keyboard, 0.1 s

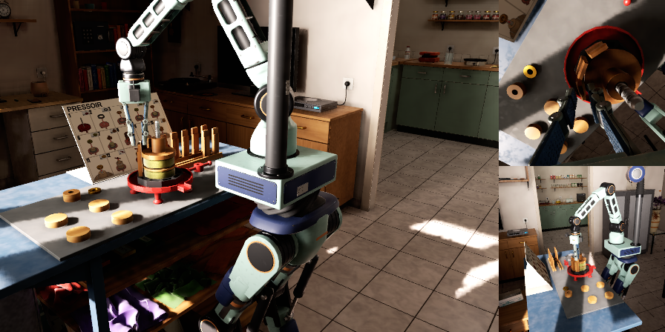R -352 362 1298, 0 100 0, 97 0 23, 22. Base. Camera 1363, 0 33 94, 100 -1 0

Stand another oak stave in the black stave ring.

> d4 r6 w14 e2
